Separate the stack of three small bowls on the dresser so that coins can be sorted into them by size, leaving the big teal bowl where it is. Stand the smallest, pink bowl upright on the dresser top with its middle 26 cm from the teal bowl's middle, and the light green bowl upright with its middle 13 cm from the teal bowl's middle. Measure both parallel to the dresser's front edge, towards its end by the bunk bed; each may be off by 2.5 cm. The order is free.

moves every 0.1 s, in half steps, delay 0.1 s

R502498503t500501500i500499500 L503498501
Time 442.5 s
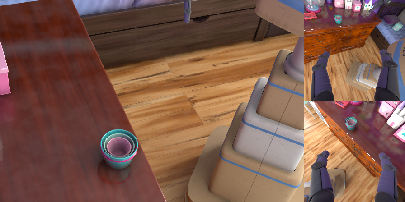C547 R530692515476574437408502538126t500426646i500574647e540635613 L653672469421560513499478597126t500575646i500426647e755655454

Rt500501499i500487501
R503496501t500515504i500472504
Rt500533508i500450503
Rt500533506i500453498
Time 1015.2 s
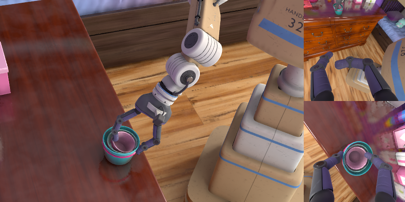C547 R514740436451580464413455519051t500467646i500534647e559673514 L653699469421560513499478597020t500471604i500435647e751686452

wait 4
Lt500500501
Lt500500502
hold
hold
hold
Lt500500498
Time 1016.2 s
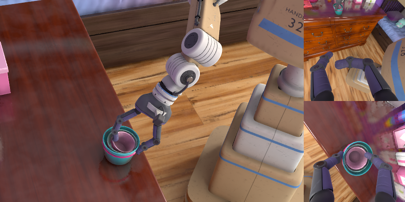C547 R514740436451580464413455519051t500467646i500534647e559673514 L653699469421560513499478597020t500471604i500435647e751686452

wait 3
Lt500500501
hold
Lt500500502
hold
hold
Lt500500498
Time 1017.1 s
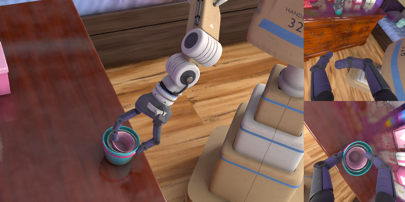C547 R514740436451580464413455519051t500467646i500534647e559673514 L653699469421560513499478597020t500471604i500435647e751686452

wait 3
Lt500500501
hold
Lt500500502
Lt500500501
hold
Lt500500498
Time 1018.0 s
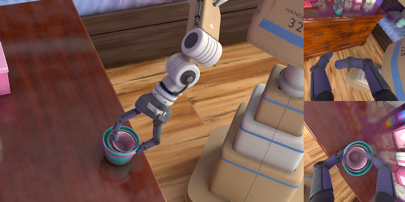C547 R514740436451580464413455519051t500467646i500534647e559673514 L653699469421560513499478597020t500471603i500435647e751686452

hold
hold
hold
Lt500500501
hold
Lt500500502
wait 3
Lt500500498
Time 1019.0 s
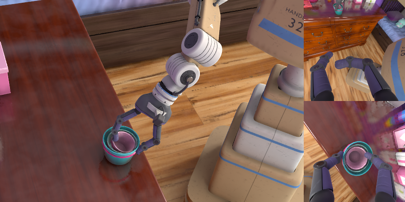C547 R514740436451580464413455519051t500467646i500534647e559673514 L653699469421560513499478597020t500471603i500435647e751686452

Lt500500497
hold
hold
Lt500500501
hold
Lt500500502
Lt500500502
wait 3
Lt500500498
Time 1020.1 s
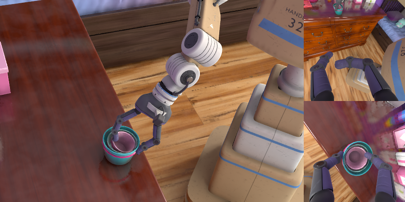C547 R514740436451580464413455519051t500467646i500534647e559673514 L653699469421560513499478597020t500471604i500435647e751686452

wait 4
Lt500500501
Lt500500502
hold
hold
hold
Lt500500499
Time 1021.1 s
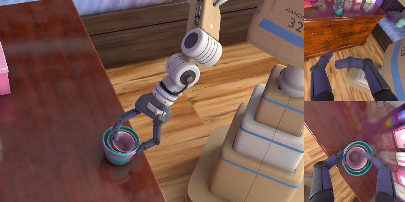C547 R514740436451580464413455519051t500467646i500534647e559673514 L653699469421560513499478597020t500471604i500435647e751686452

Lt500500498
hold
hold
Lt500500501
hold
hold
Lt500500501
hold
Lt500500499
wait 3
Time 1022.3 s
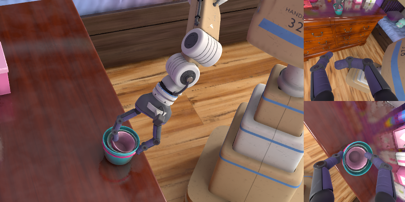C547 R514740436451580464413455519051t500467646i500534647e559673514 L653699469421560513499478597020t500471605i500435647e751686452

Lt500500501
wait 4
Lt500500499
Lt500501498
hold
hold
Lt500500501
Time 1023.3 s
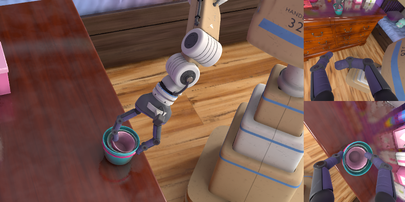C547 R514740436451580464413455519051t500467646i500534647e559673514 L653699469421560513499478597020t500472604i500435647e751686452

hold
Rt500513497i500478494 Lt500499502
R500498504499500498500t500512498i500480495
R499498505497500495500t500511498i500482496
R499500505497500490500t500510498i500483496 Lt500500498
R499500505498500489500t500509498i500483496 Lt500501497
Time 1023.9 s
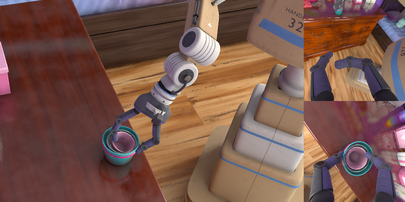C547 R513740436455581463411459520051t500467646i500535647e558673515 L653699470421560513499478597020t500471605i500435647e751686452

R499500505498500489500i500484496 Lt500501498
R499500505497500490500
R499500505497500490500t500508499
R499500505498500492500i500485497 Lt500500501
